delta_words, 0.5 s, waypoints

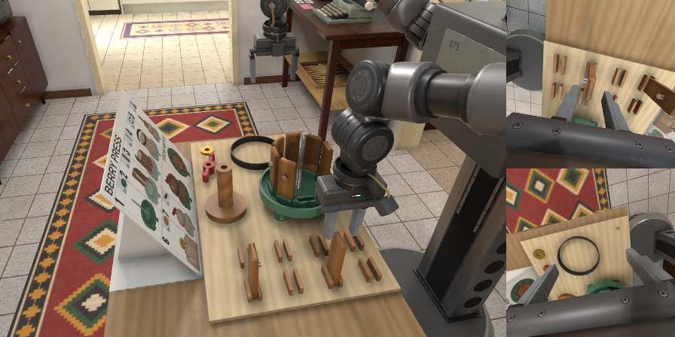R 63 439 1044, 0 100 0, 98 0 19, 110. L 171 512 495, 0 100 0, -98 0 -19, 38. Base. Camera 672, 1 60 80, 100 -1 0

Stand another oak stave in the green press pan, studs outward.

R right 0 L right 1 down 34 tipaway 0 B500500500
